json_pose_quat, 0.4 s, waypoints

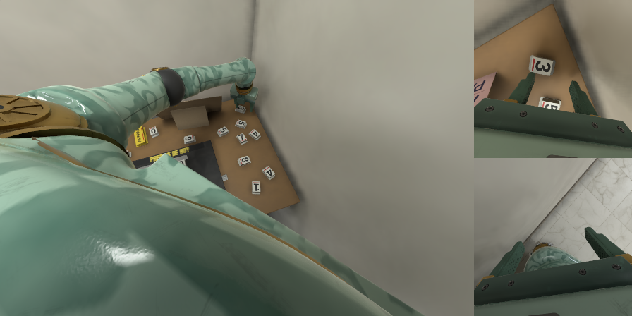R 55 -313 562, -3 -39 -92, -96 -23 13, 110. L 597 301 850, 16 3 -99, 19 -98 0, 63. Base. Head 32 63. Camera 100 34 1415, 39 24 -89, 53 -85 0
{"right": {"position": [0.055, -0.313, 0.562], "rotation": [0.169, 0.778, -0.595, 0.108], "gripper": 0.110}, "left": {"position": [0.597, 0.301, 0.850], "rotation": [0.010, -0.992, -0.094, -0.082], "gripper": 0.063}, "base": [0.000, 0.000, 0.000], "head": [0.557, 1.099]}

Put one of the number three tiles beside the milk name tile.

{"right": {"position": [0.055, -0.313, 0.563], "rotation": [0.169, 0.777, -0.596, 0.109]}, "left": {"position": [0.609, 0.324, 0.840], "rotation": [0.010, -0.991, -0.096, -0.091]}}
